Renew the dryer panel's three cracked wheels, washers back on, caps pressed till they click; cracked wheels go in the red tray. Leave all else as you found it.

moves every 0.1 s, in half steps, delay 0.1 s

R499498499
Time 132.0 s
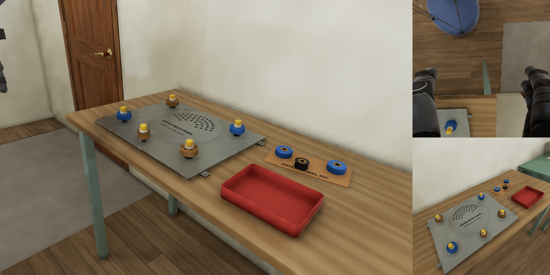C527 R336571475500600499435501576152t500408677i515590678m485590678e425461415

B504499500
B514497500
B526494500
B537491500
B543490500
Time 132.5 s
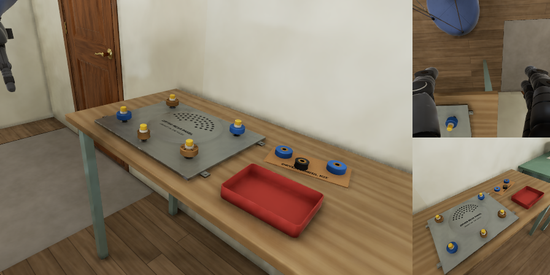C527 R343571479500600499435501576152t500408677i515590678m485590678e431461418

B545489500
B542490499
B535492500
B524495500
B512497500
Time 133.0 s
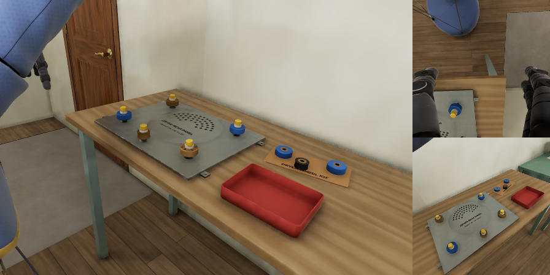C527 R363571489499600499435500576152t500408677i515590678m485590678e451461429

hold
hold
hold
hold
hold
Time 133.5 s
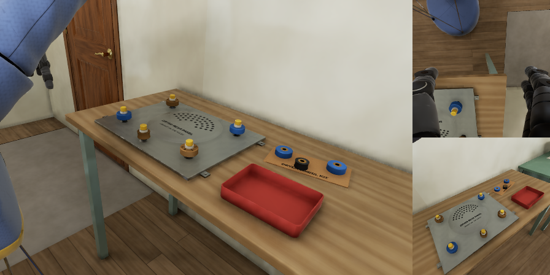C527 R364571489500600499435501576152t500408677i515590678m485590678e453461430

hold
hold
hold
hold
hold
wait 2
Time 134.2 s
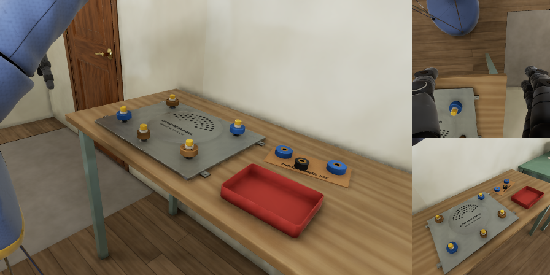C527 R364571490500600499435501576152t500408677i515590678m485590678e454461430

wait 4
R518502495t500503500i500497500m500497500
R542508490503500500500t500512500i500489500m500489500
R569512482i500488500m500488500
R587516477t500510499i500489499m500489499
R595516477t500508499i500490499m500490499e572508452
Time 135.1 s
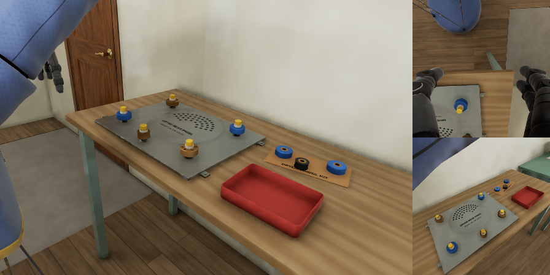C527 R375574487500600500435499576137t500419677i515579679m485579679e462462426

R595518477t500507500i500489500m500489500
R593518477t500506500i500488500m500488500
R594520478t500506500i500488500m500488500
R594520478t500507500i500488500m500488500e560512447
R594520478t500508500i500488500m500488500
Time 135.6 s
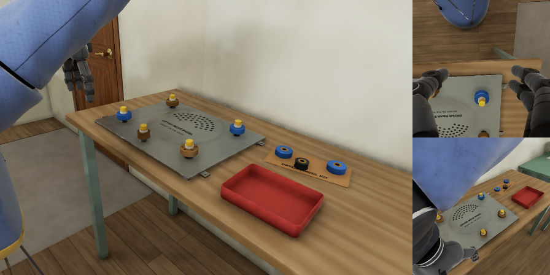C527 R402579481499600500435499576110t500429677i515562678m485562678e482466413

R593520480500500497500t500508500i500488500m500488500
R593522480t500509500i500488498m500488498
R593524480t500509500i500488493m500488493
R593524477t500510500i500488488m500488488e549520444
R591526478t500510500i500488484m500488484e546520445
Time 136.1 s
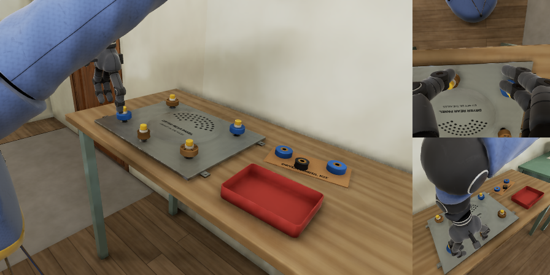C527 R429586475499600500435499576079t500442677i515543674m485543674e498472398

R588530478t500510498i500496492m500496492e545524449
R584536480t500512491i500497494m500497494e542530455
R576538483500498497500t500512486i500499498m500499498
R551534490t500512485i500501500m500501500
R524526495t500511496i500495497m500495497
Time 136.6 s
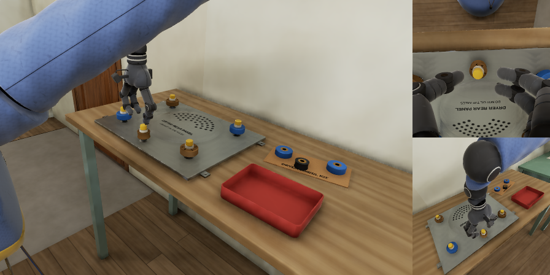C527 R452596469499600500434499575051t500460666i515534661m485534661e510478384

R507514498t500498503i500499499m500499499
Rt500499500
Rt500502496i500497499m500497499
Rt500512493i500492497m500492497
Rt500501496i500501500m500501500
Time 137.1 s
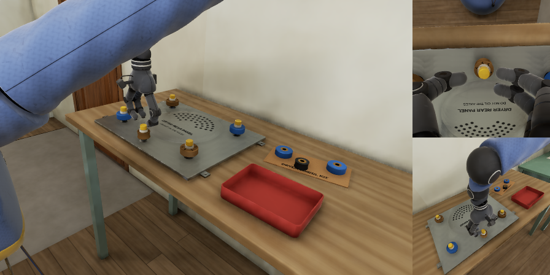C527 R454599469500600500434500575043t500466661i515532660m485532660e512481383

hold
R494496500
Rt500497500
R496496502
hold
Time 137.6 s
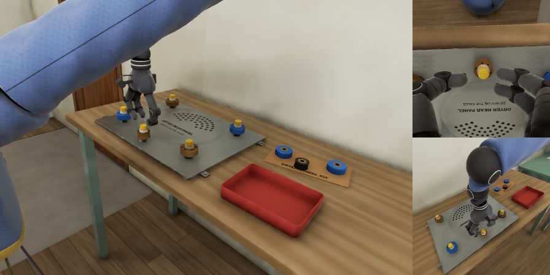C527 R454598469500600500434500575045t500465659i515533660m485533660e512481383

hold
hold
R494512500
R494524500
R497526500
R497522500
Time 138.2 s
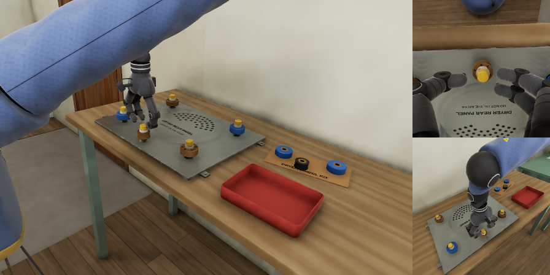C527 R453602469500600500434500575046t500465659i515533660m485533660e513483384

R497516500e504510504
R497510500e503506503
R497504500e503506500
Re504506498
hold
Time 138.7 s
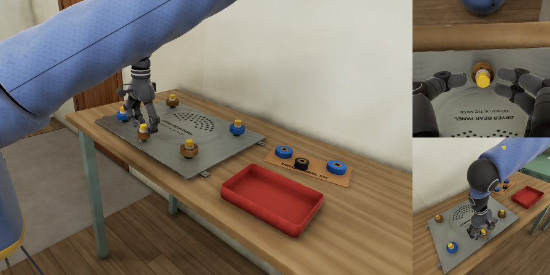C527 R453606469500600500434500575046t500465659i515533660m485533660e513485386

hold
R499502501t500503500i500496500m500496500
R500504503t500510500i500488500m500488500
Rt500510500
Rt500512500i500488500m500488500
Rt500509500i500489500m500489500
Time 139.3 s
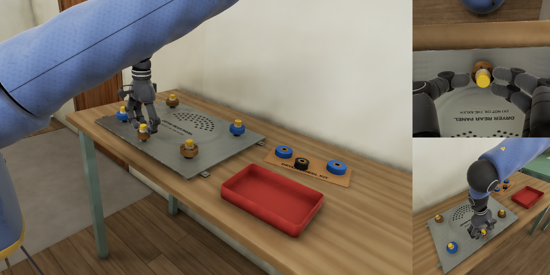C527 R454606470500600500434500575030t500472659i515525660m485525660e514485386

Rt500507500i500495500m500495500
Rt500506500i500501500m500499500
Rt500499497i500496497m500497497
Rt500506493i500489494m500490494
Rt500513489i500483491m500484491
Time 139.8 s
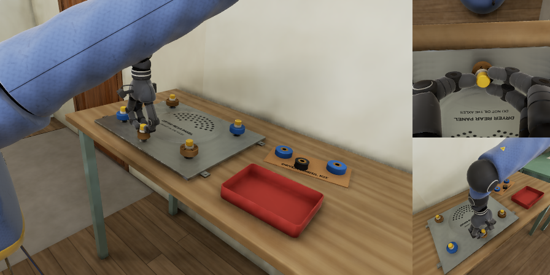C527 R454606469500600500434500575015t500481659i515519660m485518660e514485386

Ri500483491
Rt500516491i500480490m500482491
hold
hold
Rt500515492i500481490m500483491
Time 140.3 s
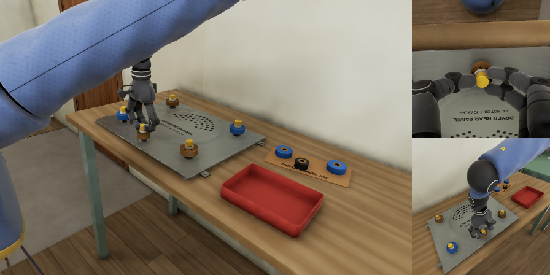C527 R453606470500600501434499575013t500482656i515518660m485516660e514486386

Rt500514492i500482490m500484491
Ri500481490
R498494496t500515491i500480489m500483490
R498490496m500482490
R498484496
R498476496
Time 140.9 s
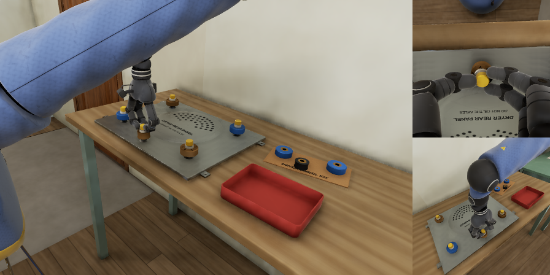C527 R453606470500600501434499575012t500482657i515518661m485516661e514486386

R498466496499500499500t500516490
R497470497t500518490i500482491m500482490
R496482502
hold
hold
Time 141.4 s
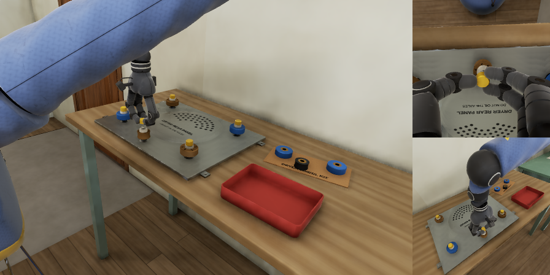C527 R454600469500600500434500575009t500482657i515514660m485514660e513482384

hold
R504498531t500517490i500484491m500483490e494500519
R509498566t500513492i500487493m500486492e483502542
R515498590t500511494i500488495m500488494e478510559
R518504596t500510495i500490496m500489495e477514563
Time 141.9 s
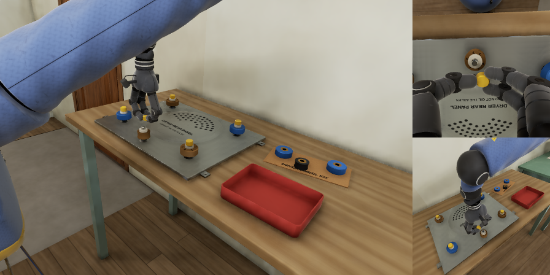C527 R455600479500600500434500575009t500482657i515514660m485513660e511482389

R514524582t500509496m500490495e484522559
R509546558t500508496i500491496m500491495e493534548
R505554530e504538531
R500548508m500492495
R496536499t500507496i500492496
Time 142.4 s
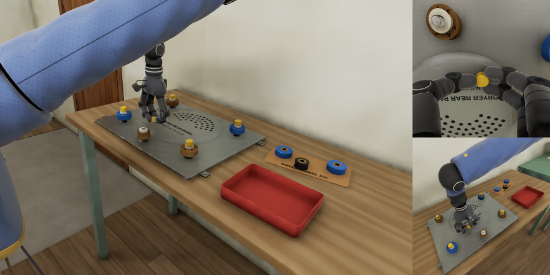C527 R459610495500600499434500575009t500482657i515514661m485513661e507488403

R496526499m500492496
R497516500t500507497
R497508500
R497502500
R499502499
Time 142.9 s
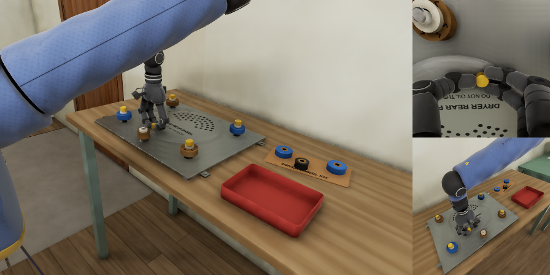C527 R459616495500600500434500575010t500481657i515514661m485513661e508493405

hold
hold
R499500499t500504498i500496498m500496498
R499498499t500501500i500499500m500499500
Rt500498500i500501500m500501500
R497498500t500497500i500503500m500503500
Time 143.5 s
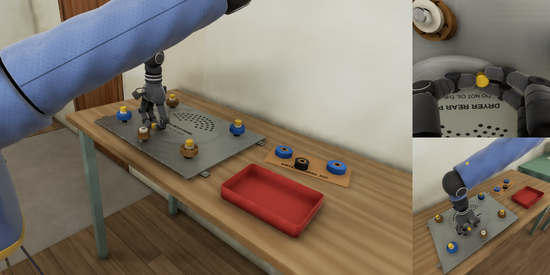C527 R459616494500600500434500575011t500480658i515515661m485514661e508493405

Rt500496500i500504500m500504500
R497496500t500493500i500510499m500512499
R497486500t500489501i500514499m500516499
R497472500t500494500i500511499m500511499
R497460500t500498501i500505500m500505500
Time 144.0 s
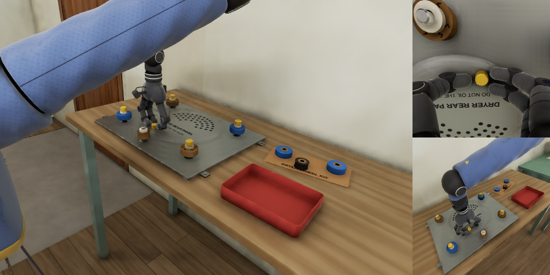C527 R459614494500600500434500575033t500471658i515526660m485526660e508492405

R496452496t500497500i500498500m500497500e494472486
R492448476t500504500e498466470
R487448450t500501500i500495500m500495500
R483466421t500505500i500498500m500499500
R480488407t500503499m500498499
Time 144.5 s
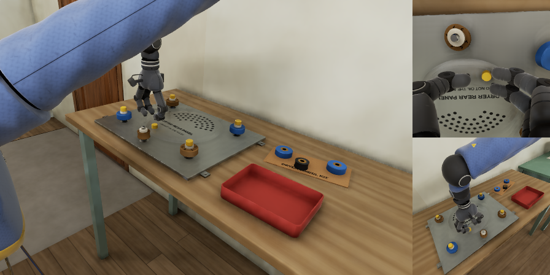C527 R457602487500600501434500575031t500471658i515525660m485525660e508484397

R480504416t500502500m500501500e526500448
R482512434i500498500m500498500e518502463
R487520464t500500501i500501501m500501501
R495524487
R497522500i500501500
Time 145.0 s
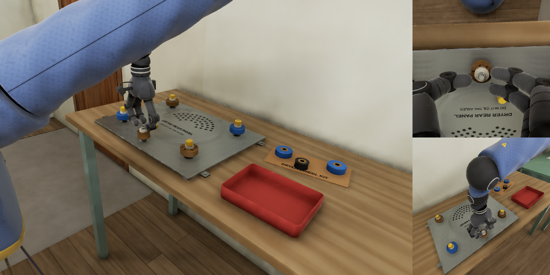C527 R453605470500600501434500575028t500473658i515524660m485524660e513484386

R499518501t500504500i500495500m500496500
R497512500t500505500m500495500
R497506500t500505500i500495500m500495500
Rt500504500i500495500m500495500
Ri500495500m500495500
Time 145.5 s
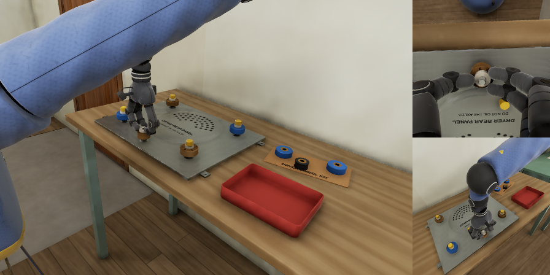C527 R453608470500600500434500575019t500478658i515520660m485520660e514487387

Rt500498500i500500501m500500499
Rt500500499i500498499m500499499
Rt500504497i500496498m500497498
Rt500507497i500495498m500495498
Ri500495498
Rt500507498i500493498m500494498
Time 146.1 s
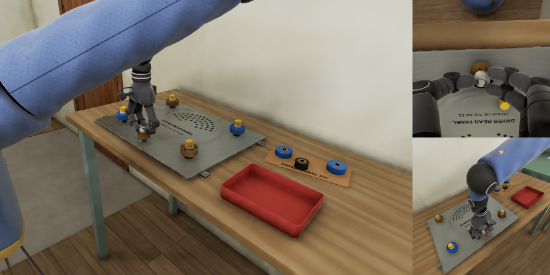C527 R453608470500600500434500575016t500479657i515518659m485517659e514487387

R499498499
R499488499
R497474500
R497464500i500492496
R500464500
R519476512e500490489
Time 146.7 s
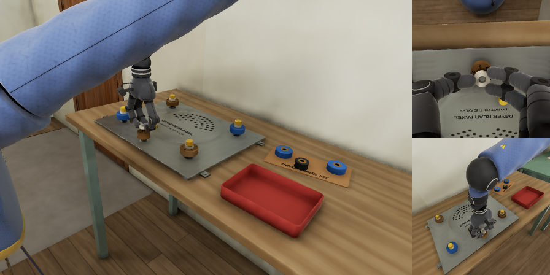C527 R454604470500600500434500575015t500480658i515518660m485517660e513484386

R542490525e503498491
R562500533e508508494
R571506536e511516497
R559522530e511522502
R540540521
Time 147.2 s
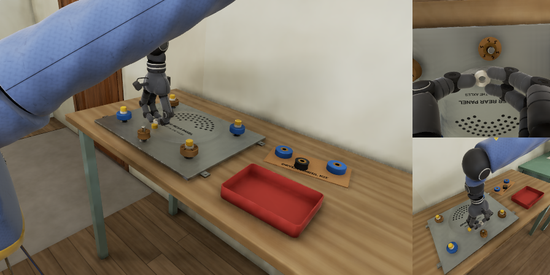C527 R466602476499600500434500575015t500480658i515518660m485517660e514484384

R517544511
R504542504
R497534500m500493496
R496524499
R496514499
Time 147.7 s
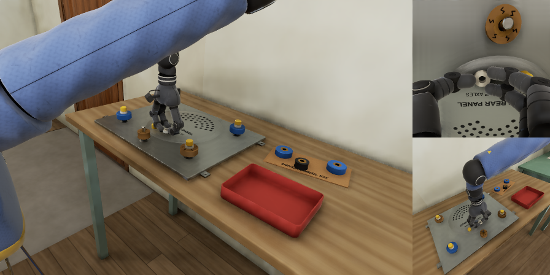C527 R472613479500600500434500575015t500480658i515518660m485517660e517491387

R497508500
hold
hold
hold
R497496500t500503499i500496498m500496498
R497494500t500499500i500499500m500499500
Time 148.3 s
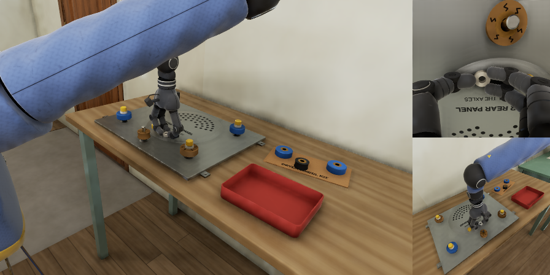C527 R472616479500600500434500575015t500480658i515518660m485517660e517493387

Rt500498500i500502500m500502500
R497494500t500497500i500503500m500503500
R499484501t500496500i500505500m500505500e497490497
R499472501t500498500e496484493
R497458500t500490500i500510500m500511500e494480489
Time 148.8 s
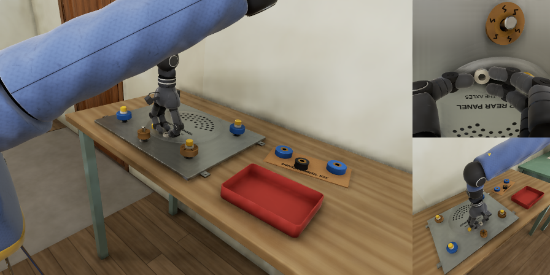C527 R472613479500600500434500575022t500476658i515521661m485520660e517492387

R493452496t500488502i500513501m500514501e492478488
R480448489t500489501i500511500e491474486
R460452482t500494501i500507500e490474488
R440472471e491484495
R427490464e494494503
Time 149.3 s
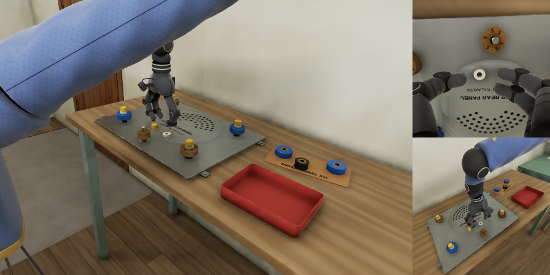C527 R467601476500600501434500575048t500464659i515534661m485534661e514484383

R432504467e499502507
R447514475e502508510
R470532486e506522514
R488544495e512532517
R497542500e513530512
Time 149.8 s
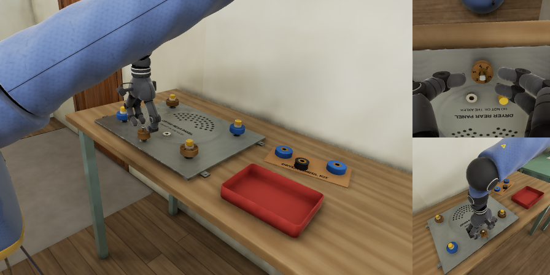C527 R454606470501600500434500575049t500463659i515535661m485535661e513484386

R499532501t500504499i500496499m500496499e510524510
R497518500t500512499i500488499m500489499e507518504
R497508500t500502500i500498500m500499500e506510500
Rt500504500i500497500m500497500
Rt500501499i500499499m500499499
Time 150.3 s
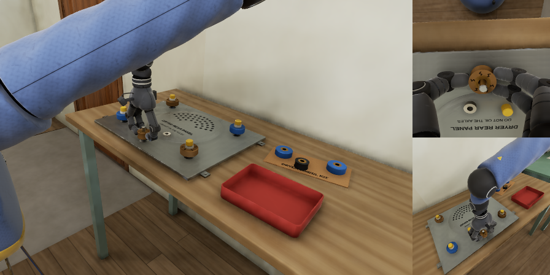C527 R454613470500600500434500575038t500469659i515530660m485529660e515489389

Rt500505498i500495498m500495498
Rt500508496i500492497m500493497
Rt500508497m500493498
hold
R497496500i500493498m500493498
R497488500
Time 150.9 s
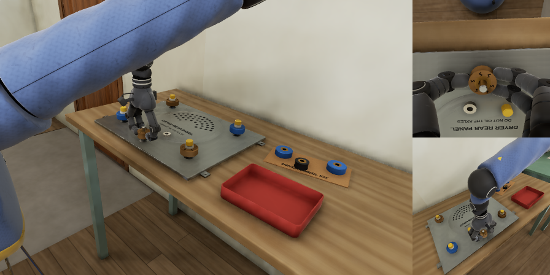C527 R454613470500600500434500575034t500471658i515528660m485528660e515489389

R497478500
R497470500
R497464500
R497454500
R503450497
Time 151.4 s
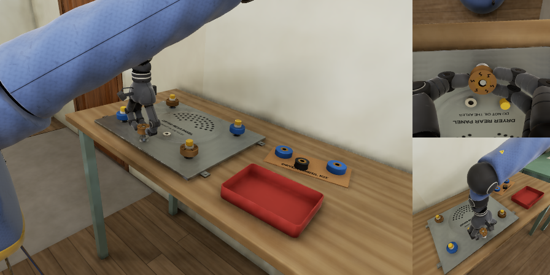C527 R454607470500600500434500575034t500471658i515528660m485528660e514486387

R528456482e505478453
R558466464500498500500e517486429
R577480449500496500500e529500413
R587494444500496500500e528506411
R589498446499496499500e510482411
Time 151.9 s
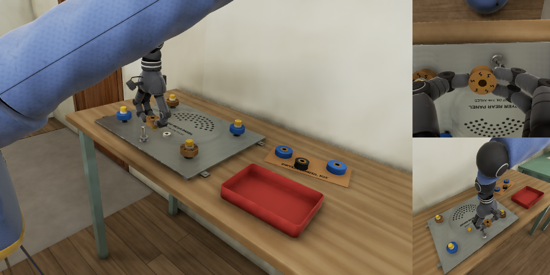C527 R465598463500600501433499574034t500471658i515528660m485528660e517481371

R589498446499496499500e504480414
R586494446499496499500e511498415
R589496443499496499500e517514417
R591498443499496499500e517518420
R590498444500496497500e514518423
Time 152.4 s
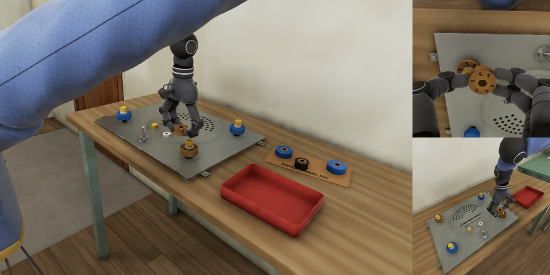C527 R490598447499600500430499571034t500471658i515528660m485528660e520480347

R589498446500496497500e510518427
R587496445e507518430
R587496445499496499500e506520435
R589496446e505520439
R589496446498496496500e504520443
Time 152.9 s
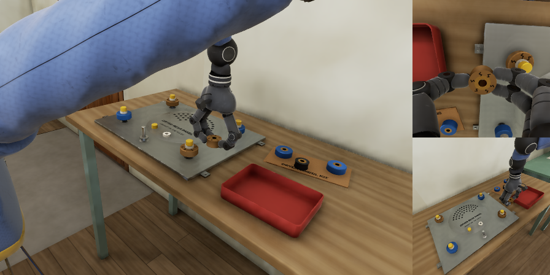C527 R515598432499600501427499569034t500471658i515528660m485527660e523485326

R589496446498496496500e502518448
R587496445499496499500e501518449
R589496443499496499500e500518453
R590496444e500518459
R589498446498496496500e502518466
